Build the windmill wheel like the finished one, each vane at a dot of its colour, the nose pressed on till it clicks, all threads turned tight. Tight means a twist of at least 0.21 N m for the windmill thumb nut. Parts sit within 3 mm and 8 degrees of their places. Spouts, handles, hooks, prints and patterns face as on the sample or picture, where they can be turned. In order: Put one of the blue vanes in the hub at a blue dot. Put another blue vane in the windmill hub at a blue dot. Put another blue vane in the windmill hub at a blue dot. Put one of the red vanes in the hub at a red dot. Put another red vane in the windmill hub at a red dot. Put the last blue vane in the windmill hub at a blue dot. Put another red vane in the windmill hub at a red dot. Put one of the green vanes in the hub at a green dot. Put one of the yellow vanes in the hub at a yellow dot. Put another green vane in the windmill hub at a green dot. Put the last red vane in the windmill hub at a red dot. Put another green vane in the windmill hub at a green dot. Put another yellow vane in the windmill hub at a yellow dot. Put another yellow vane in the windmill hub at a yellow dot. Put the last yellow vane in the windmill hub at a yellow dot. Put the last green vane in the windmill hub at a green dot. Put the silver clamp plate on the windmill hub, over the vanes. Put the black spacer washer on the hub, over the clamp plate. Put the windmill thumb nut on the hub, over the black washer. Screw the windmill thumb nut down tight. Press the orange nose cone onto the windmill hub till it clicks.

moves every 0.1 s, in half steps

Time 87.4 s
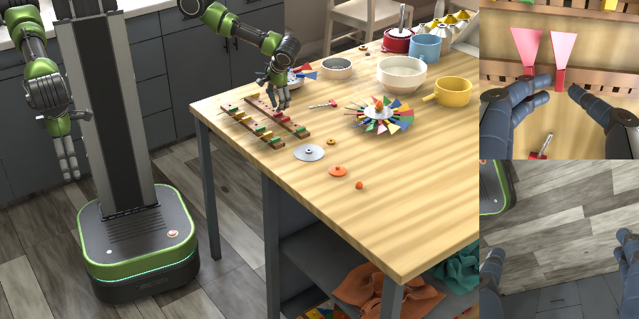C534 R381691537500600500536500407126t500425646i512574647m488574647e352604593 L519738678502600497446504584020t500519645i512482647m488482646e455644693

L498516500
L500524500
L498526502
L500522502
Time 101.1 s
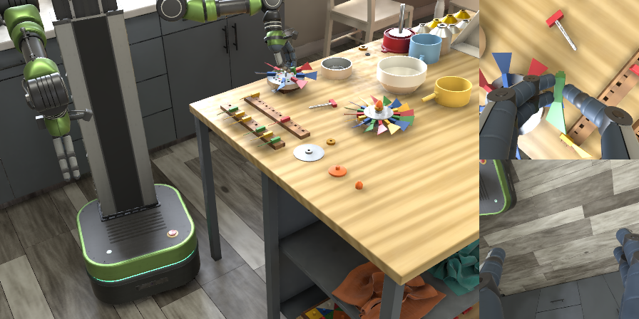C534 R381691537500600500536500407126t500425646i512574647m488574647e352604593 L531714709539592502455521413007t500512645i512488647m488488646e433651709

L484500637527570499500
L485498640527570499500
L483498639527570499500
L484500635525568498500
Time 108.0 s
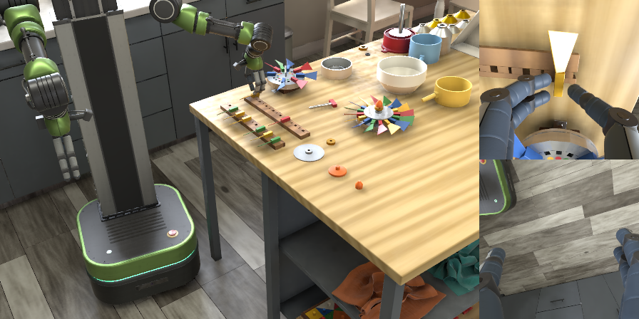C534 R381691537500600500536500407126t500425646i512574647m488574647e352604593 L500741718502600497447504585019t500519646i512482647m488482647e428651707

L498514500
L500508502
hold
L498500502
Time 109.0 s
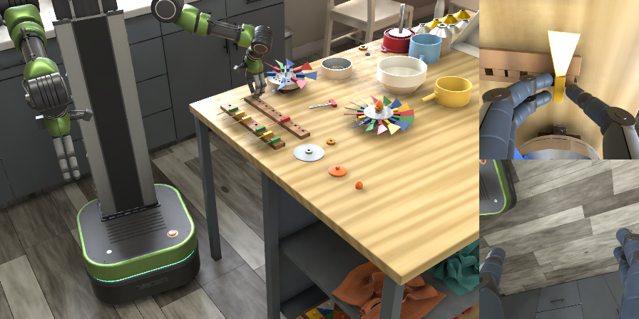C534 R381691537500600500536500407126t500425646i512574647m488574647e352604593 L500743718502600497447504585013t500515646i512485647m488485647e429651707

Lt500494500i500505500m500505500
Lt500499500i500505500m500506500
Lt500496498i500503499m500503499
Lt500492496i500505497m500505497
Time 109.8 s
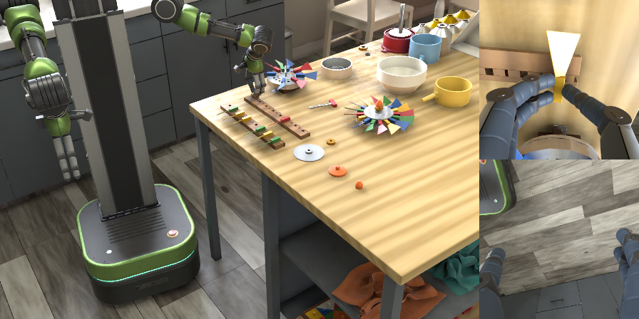C534 R381691537500600500536500407126t500425646i512574647m488574647e352604593 L500743718502600497447504585007t500512645i512487646m488487646e429651707

L498468502
L498450502500502500500
L503430509500508500500
L509418518500518500500
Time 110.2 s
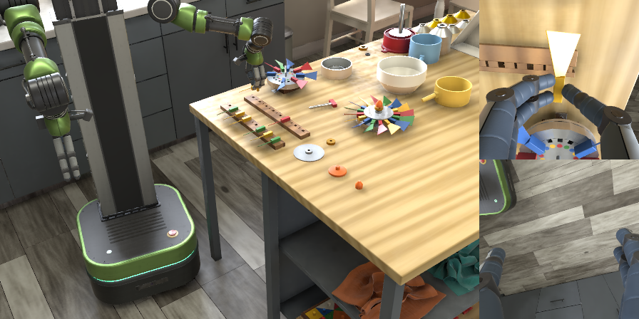C534 R381691537500600500536500407126t500425646i512574647m488574647e352604593 L500734718502600497449504586007t500512645i512487646m488487646e426652707

L520422536500538498500
L531436554500560498500
L540460572500578498500
L546478583501590496500
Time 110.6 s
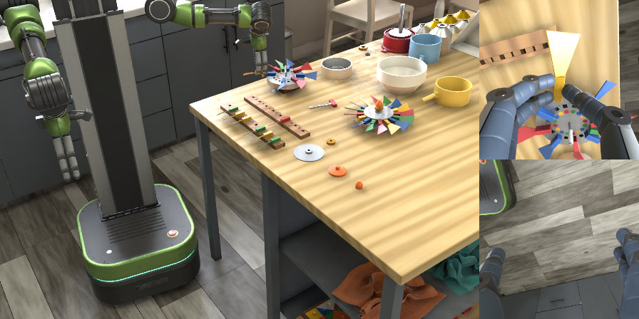C534 R381691537500600500536500407126t500425646i512574647m488574647e352604593 L506724728502600496483505599007t500512645i512487646m488487646e423652707

L549490588501594496500
L551496590501596496500
L548498584501588494500
L540502572501576494500
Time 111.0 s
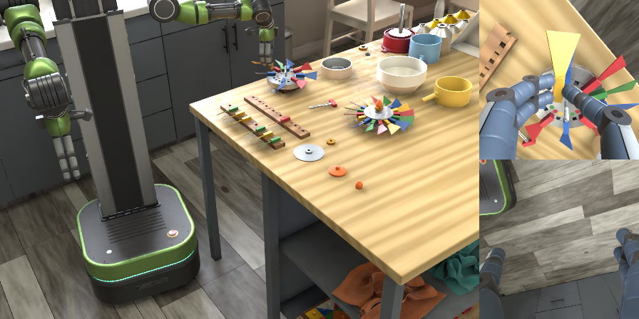C534 R381691537500600500536500407126t500425646i512574647m488574647e352604593 L515723742501600494538505592007t500512645i512487646m488487646e425652708

L529514552501556496500
L518526534501536496500
L507534516500518498500
L501534506
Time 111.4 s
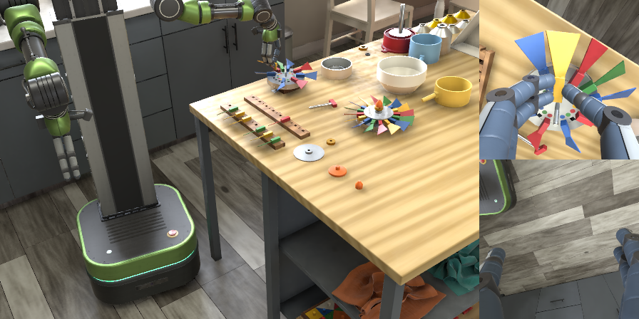C534 R381691537500600500536500407126t500425646i512574647m488574647e352604593 L518728748501600494557504582007t500512645i512487646m488487646e428651710

L498522502
hold
hold
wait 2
L498500502498500502500
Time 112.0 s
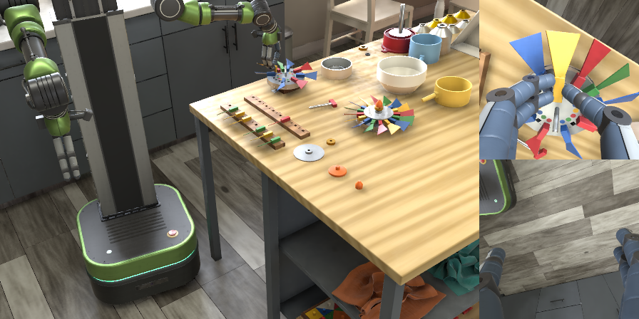C534 R381691537500600500536500407126t500425646i512574647m488574647e352604593 L518730748501600495557504582007t500512645i512487646m488487646e428651710

L497504504495500503500
L499504504495500503500
L497504504t500492497
L498506502498500502500
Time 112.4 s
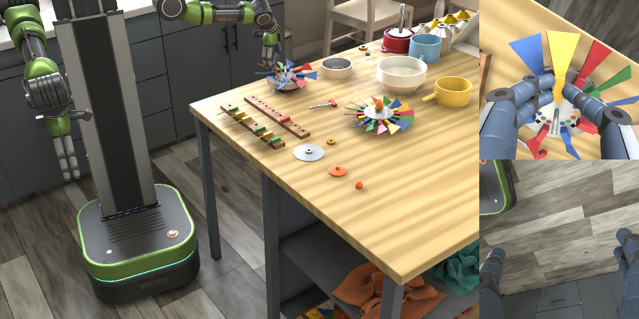C534 R381691537500600500536500407126t500425646i512574647m488574647e352604593 L518731748499600492557507582007t500512645i512487646m488487646e430651711

L498506502
L498506502
L498506502
hold
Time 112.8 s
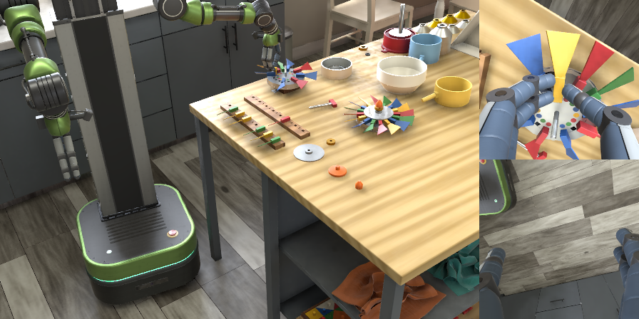C534 R381691537500600500536500407126t500425646i512574647m488574647e352604593 L518732748499600492557507582007t500512645i512487646m488487646e430651711

hold
hold
hold
Lt500496499i500504499m500504499
L498500500t500501500i500501500m500501500
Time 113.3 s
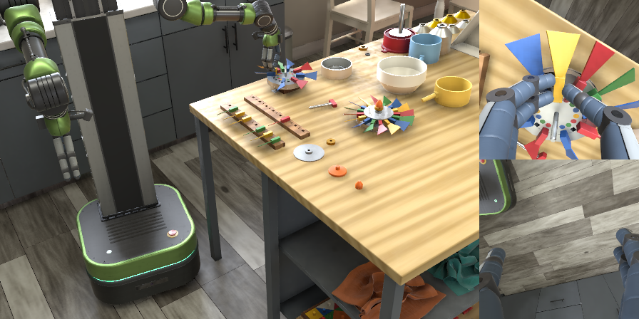C534 R381691537500600500536500407126t500425646i512574647m488574647e352604593 L518733748499600492557507582008t500512645i512487647m488487646e430651711

Lt500501500i500498500m500498500
Lt500502500i500497500m500497500
L498496502t500504500i500496500m500496500
L500492502t500504500i500496500m500496500
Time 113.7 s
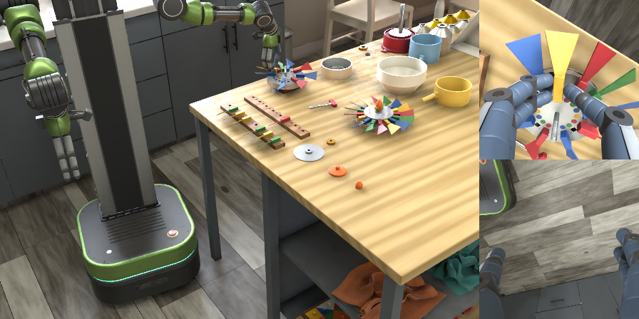C534 R381691537500600500536500407126t500425646i512574647m488574647e352604593 L518733748499600492557507582012t500514645i512484647m488485647e430651711

L499486504t500504500i500498500
L501482506502500498500t500504500m500499500
L504484513507500495500
L507488518512500492500t500501500
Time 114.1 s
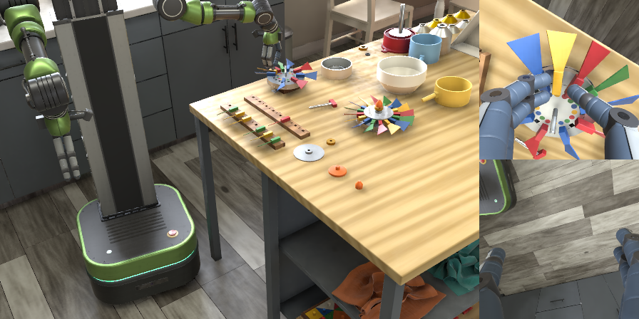C534 R381691537500600500536500407126t500425646i512574647m488574647e352604593 L518730749500600493557506582019t500519645i512482647m488482647e430651711

L507496518512500492500
L503504515509500494500
L503510509
L499512506
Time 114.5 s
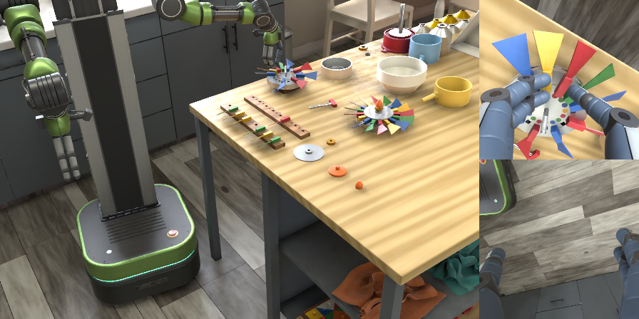C534 R381691537500600500536500407126t500425646i512574647m488574647e352604593 L520731752504600499557499582020t500519645i512482647m488482647e429651711

L500510502
L498506502
L498496502
L498488502
